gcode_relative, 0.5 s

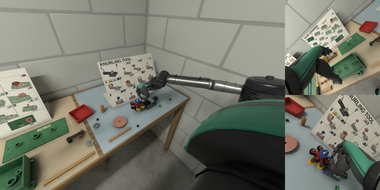R 508 -384 939, 8 0 -100, 99 9 8, 1, tips 18 34 107, 18 56 109, 7 45 63, -10 43 56, -22 42 51. L 439 264 1102, 0 0 -100, -100 0 0, 96, tips 15 12 123, 21 -106 124, 4 -106 125, -13 -107 122, -28 -104 102. Base. Head -38 34. Camera 101 -54 1368, 61 -50 -61, -61 -79 4

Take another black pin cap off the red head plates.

T1 G91 G1 X0.7 Y2.8 Z10.7 A0.0 B0.0 C-0.4 S0.0
T1 M100 (thumb) 0.3 -1.3 0.5
T1 M100 (index) -0.4 1.7 1.4
